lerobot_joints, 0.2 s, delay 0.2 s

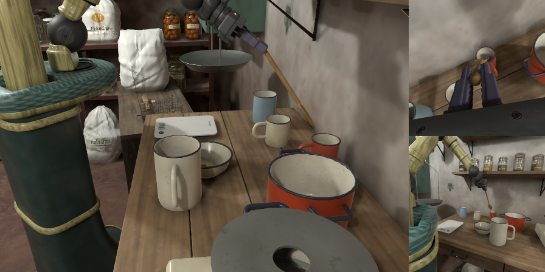R joints 36 32 -44 117 -52 -32 58, 297 -549 336, 41 -70 -58, -87 -49 -1, 12. Torso joints 767. Camera -470 -1008 508, 68 59 -44, 65 -76 -2
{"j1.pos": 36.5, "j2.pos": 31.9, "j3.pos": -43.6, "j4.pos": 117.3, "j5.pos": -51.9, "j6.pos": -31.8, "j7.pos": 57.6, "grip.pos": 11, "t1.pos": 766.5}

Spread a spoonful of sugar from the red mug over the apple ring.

{"j1.pos": 33.7, "j2.pos": 40.1, "j3.pos": -46.3, "j4.pos": 115.7, "j5.pos": -39.5, "j6.pos": -35.3, "j7.pos": 54.8, "grip.pos": 2, "t1.pos": 767.4}
